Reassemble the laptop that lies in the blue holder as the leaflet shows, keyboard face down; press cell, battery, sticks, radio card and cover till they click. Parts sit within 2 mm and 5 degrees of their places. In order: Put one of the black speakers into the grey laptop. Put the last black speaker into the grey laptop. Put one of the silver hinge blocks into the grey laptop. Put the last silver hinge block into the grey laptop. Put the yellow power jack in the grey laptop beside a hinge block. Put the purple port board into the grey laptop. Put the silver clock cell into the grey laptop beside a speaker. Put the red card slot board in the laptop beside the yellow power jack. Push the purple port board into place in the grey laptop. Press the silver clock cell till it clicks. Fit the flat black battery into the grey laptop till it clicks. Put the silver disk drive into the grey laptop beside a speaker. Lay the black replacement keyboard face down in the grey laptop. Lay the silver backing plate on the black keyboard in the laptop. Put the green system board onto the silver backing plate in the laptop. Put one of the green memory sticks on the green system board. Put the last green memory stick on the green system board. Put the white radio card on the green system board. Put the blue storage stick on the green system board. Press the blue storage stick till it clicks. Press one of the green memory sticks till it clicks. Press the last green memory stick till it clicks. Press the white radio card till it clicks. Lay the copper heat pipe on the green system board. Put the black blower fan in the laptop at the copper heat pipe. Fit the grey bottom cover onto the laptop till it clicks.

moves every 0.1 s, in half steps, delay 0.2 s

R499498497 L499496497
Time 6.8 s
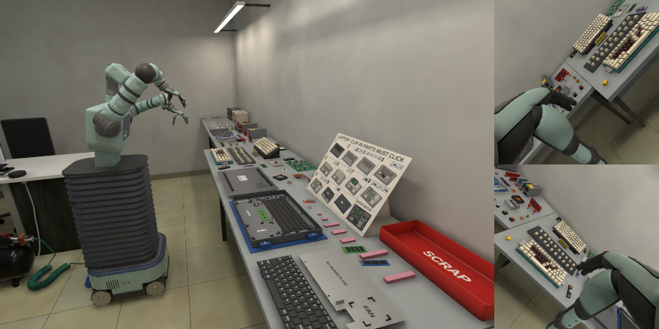C518 R392541659500600500598500521080t513490603i518589604m503590605e382494579 L374581745500600499402499478081t513510603i518411604m503410605e283555764

hold
R496502500504502506500
R491508507509506516500
R488514515514510526500e515516506
R486520520519514535500e519522505
R481522527524518545500e528534506
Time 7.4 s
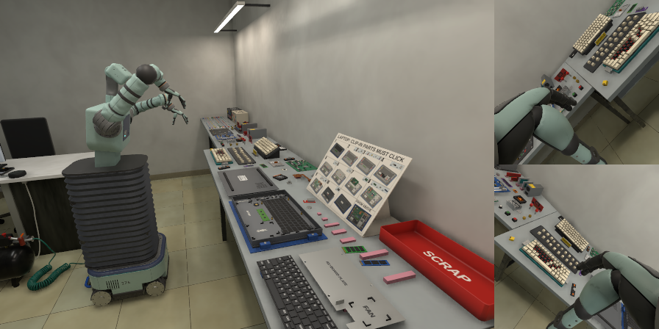C518 R391543661491600504598508518080t513490603i518589604m503590605e384497580 L374581745499600499402499478081t513510603i518411604m503410605e283555764

R478522536528526557500e534544506
R476518542530532569500e537550505
R477508549532540578500e539558504
R484496554535550590500e542570503
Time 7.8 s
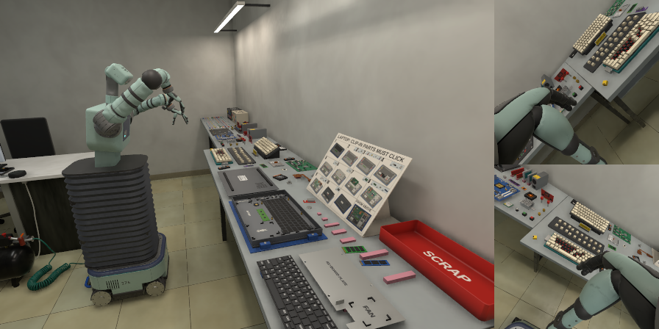C518 R386548669457586526590543506080t513490603i518589604m503590605e391505581 L374581745500600499402499478081t513510603i518411604m503410605e283555764

R498480557534558603500e541578498
R521468557531564616500e541590498
R550458555529570628500e537600497
R588458546524574641500e532604495
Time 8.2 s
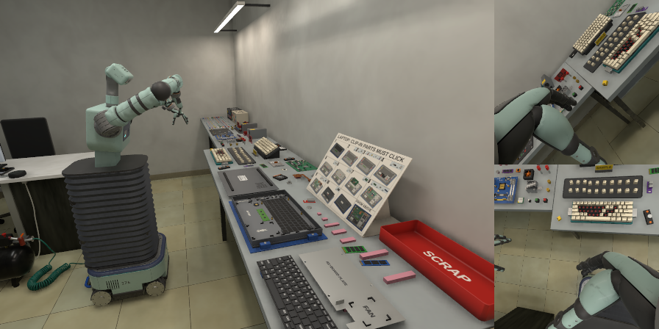C518 R383546681432541560549587496080t513490603i518589604m503590605e397517581 L374581745500600499402499478081t513510603i518411604m503410605e283555764

R631466528519576655500e525612490
R673492507515574664500e518622487
R706528479517572675500e506626483
R726566450520572679500e497622480
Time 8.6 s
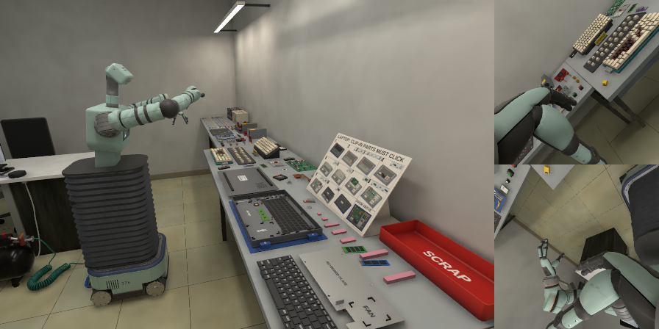C518 R408535693486466593436574518080t513490603i518589604m503590605e405545579 L374581745500600499402499478081t513510603i518411604m503410605e283555764

R709564438523572656500e493590485
R665538442520570617500
R629522446514568593500
R606528439512564588500
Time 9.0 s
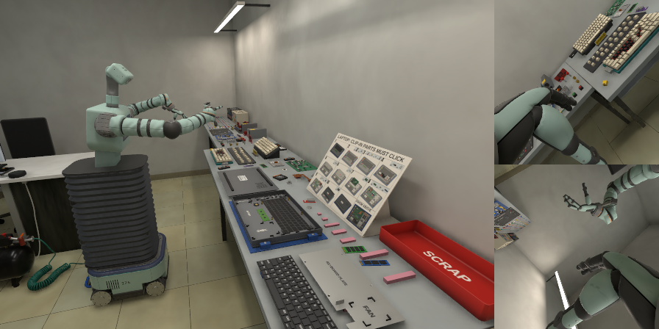C518 R453546685562486577422478559080t513490603i518589604m503590605e404561576 L374581744499600499402499478081t513510603i518411604m503410605e283555764

R588540431513560586500
R571552426513558584500
R550560425512556581500
R528562425512552577500
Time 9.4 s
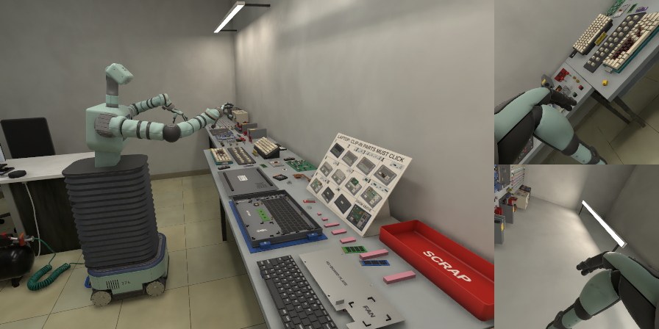C518 R479556672585535541488438577080t513490603i518589604m503590605e404564575 L374581745500600499402499478081t513510603i518411604m503410605e283555764

R510558429510548570500
R495552434508544565500
R485546439505540560500
R477540442502536552500
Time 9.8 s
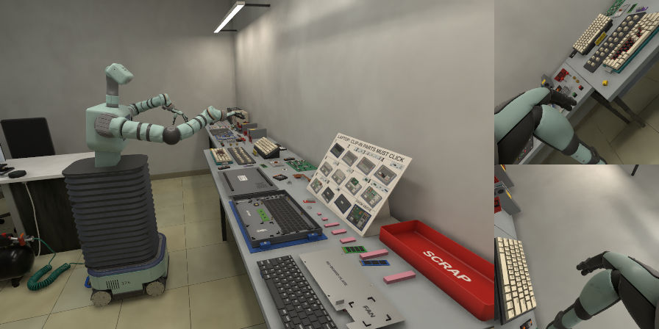C518 R486574653557581514560447561080t513490603i518589604m503590605e403568576 L374581745500600499402499479081t513510603i518411604m503410605e283555764

R473534447499532547500
R472526455497528542500
R472520462496524535500
R474514467496520528500
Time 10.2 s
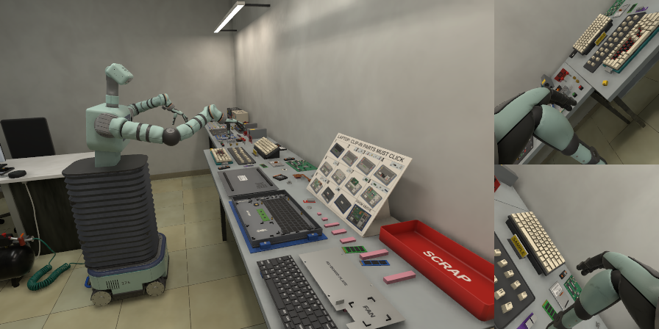C518 R480584641524597505588476540080t513490603i518589604m503590605e403569575 L374581745499600499402499478081t513510603i518411604m503410605e283555764

R479510471496514522500
R483506477498510516500
R487504484498508512500e500504506
R491500490e499504508
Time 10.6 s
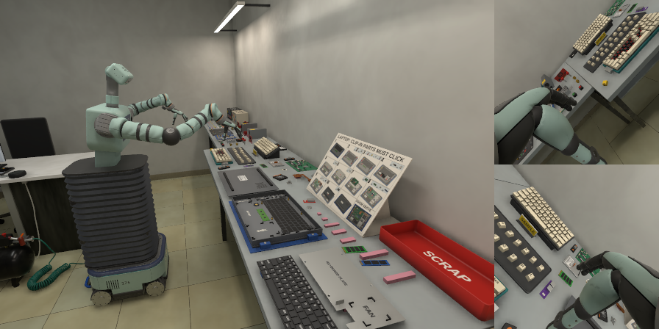C518 R475588635506600501595494529080t513490603i518589604m503590605e403568575 L374581745499600499402499478081t513510603i518411604m503410605e283555764

R496498494499502502500
hold
hold
hold
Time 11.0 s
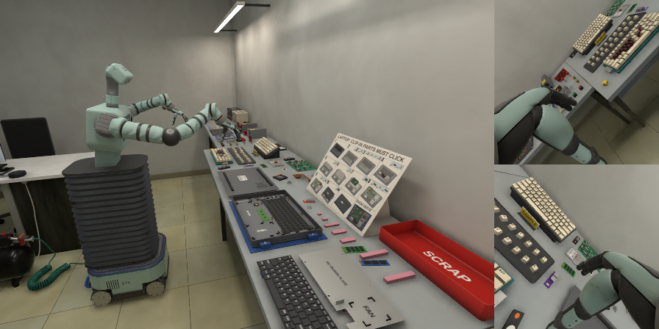C518 R473589633500600500597500525080t513490603i518589604m503590605e403569575 L374581745499600499402499478081t513510603i518411604m503410605e283555764

hold
hold
R495494496
R495492496
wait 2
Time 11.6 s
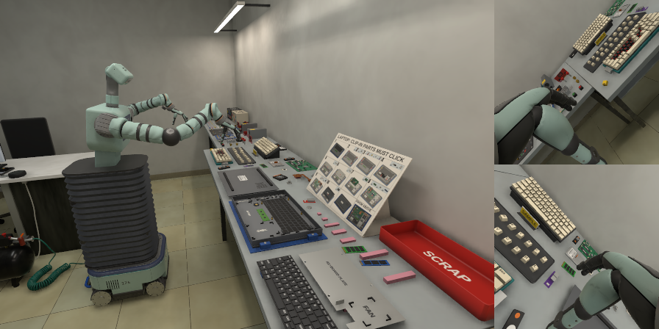C518 R473588633500600500597500525080t513490603i518589604m503590605e403569575 L374581745499600499402499478081t513510603i518411604m503410605e283555764

hold
hold
L501498492500504500500
L507504481499512502500e516502502
Re501504503 L514508469497520503500e526502505
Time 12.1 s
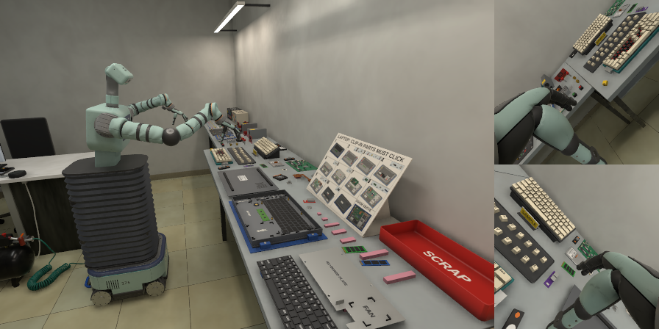C518 R473588633500600500597500525080t513490603i518589604m503590605e403569575 L374581744499600499402499479081t513510603i518411604m503410605e283555764

Re499502504 L520512458497528503500e534500506
Re497498503 L523512449495534502500e541496505
L526514442494540504500e547496505
L528512438497544503500e552490504
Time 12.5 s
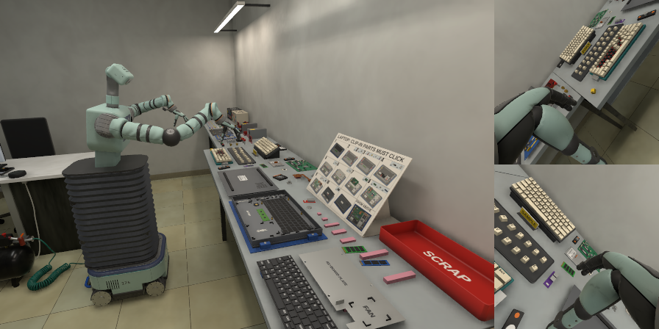C518 R473588633500600500597500525080t513490603i518589604m503590605e403569575 L378584737497600498400497496081t513510603i518411604m503410605e288556765

L527510440497546501500e550486504
L524506443498546499500e551480500
L522504446498544499500e549478499
L521500456499540497500e543472499
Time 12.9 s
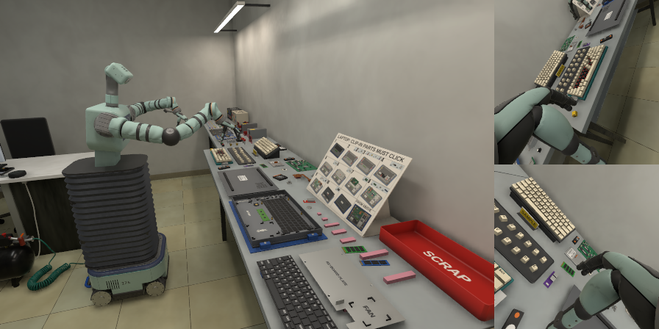C518 R473588633500600500597500525080t513490603i518589604m503590605e403569575 L385588723493600497406495534081t513510603i518411604m503410605e301551766

L517498466500536496500e535474498
Re500500504 L514496473500530494500e529474496
L511492481500524494500e521474495
L509494486500518494500e517478496
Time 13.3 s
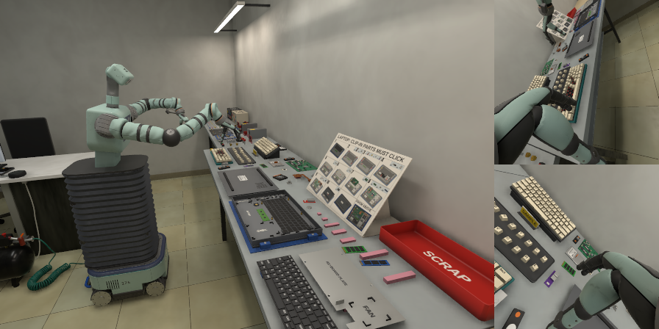C518 R473588633500600500597500525080t513490603i518589604m503590605e403569575 L390588715496600499419497558081t513510603i518411604m503410605e309544765

L509492493500514494500e512480496
L506494496501508496500e510488497
L503494497501504498500
hold
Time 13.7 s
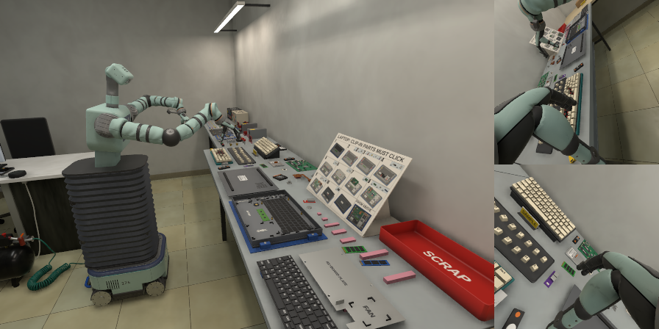C518 R473588633500600500597500525080t513490603i518589604m503590605e403570575 L392587714499600500426500567081t513510603i518411604m503410605e311540764

hold
hold
hold
hold
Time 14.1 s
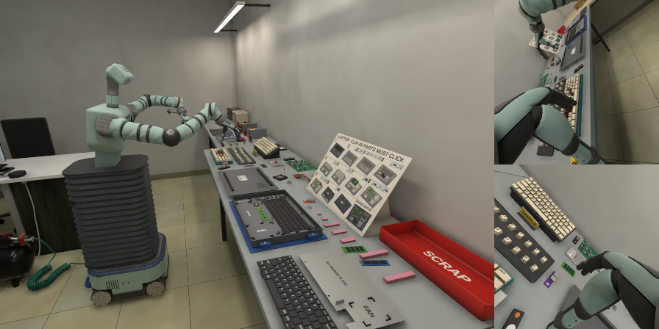C518 R473588633500600500597500525080t513490603i518589604m503590605e403570575 L392587714500600500426500567081t513510603i518411604m503410605e311539764

hold
L499496497
L497494497
hold
L497496497
hold
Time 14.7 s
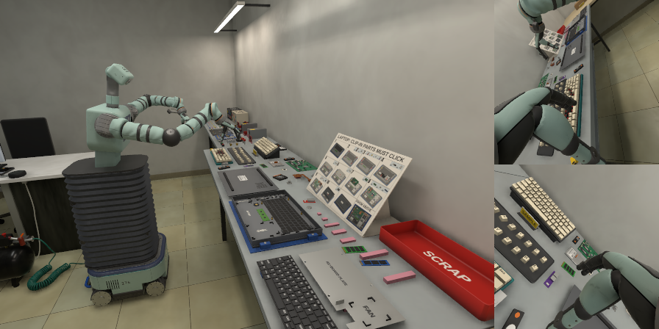C518 R473588633500600500597500525080t513490603i518589604m503590605e403570575 L392587714500600500426500567081t513510603i518411604m503410605e311539764

L499496497
R499502497 L499500497
R499516497e501524509 L499512497e509532504
R498526499499500502500e504548517 L499524497e511554506
R498526499e506554517 L501524498e509554505
R499508497500500500500e503540516 L498510499e505538504
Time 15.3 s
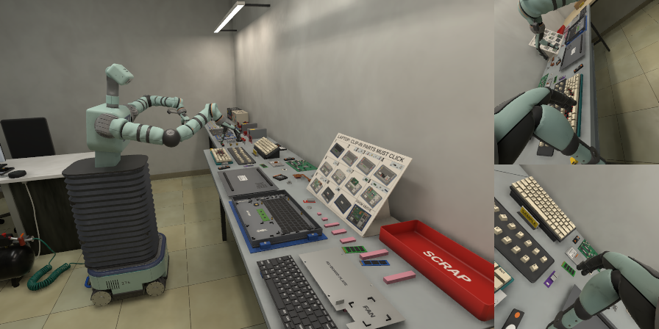C518 R473590633500600500597500525080t513490603i518589604m503590605e403572575 L392588713500600500426500567081t513510603i518411604m503410605e312542765

R497492497501500498500e498516512 L494496498e501518503
hold
hold
hold
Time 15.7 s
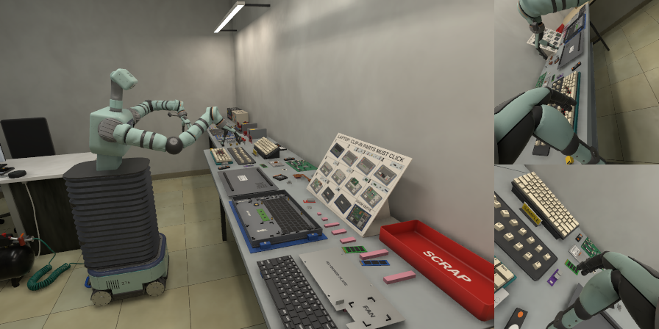C518 R473593633500600500597500525080t513490603i518589604m503590605e404581578 L392592714500600500426500567081t513510603i518411604m503410605e312549766

hold
Lm500501500
Li498500500m500516499
Li497500500m500537488
